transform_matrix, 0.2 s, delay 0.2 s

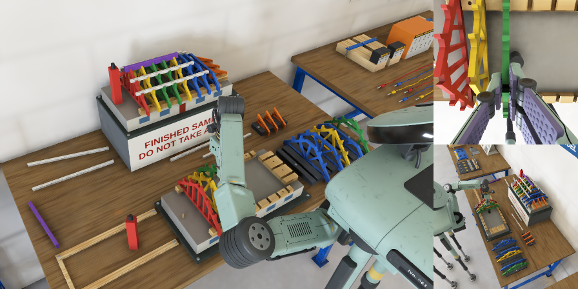R 557 164 191, 0 0 -100, 0 -100 0, 7. Base. Camera -60 701 1062, 57 -46 -68, -58 -81 7
matrix: 1.000 -0.004 0.003 0.557 -0.004 -1.000 0.001 0.164 0.003 -0.001 -1.000 0.191; gripper: 0.007
base: 0.000 0.000 0.000

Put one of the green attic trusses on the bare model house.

matrix: 1.000 -0.004 0.004 0.557 -0.004 -1.000 0.001 0.164 0.004 -0.001 -1.000 0.187; gripper: 0.000
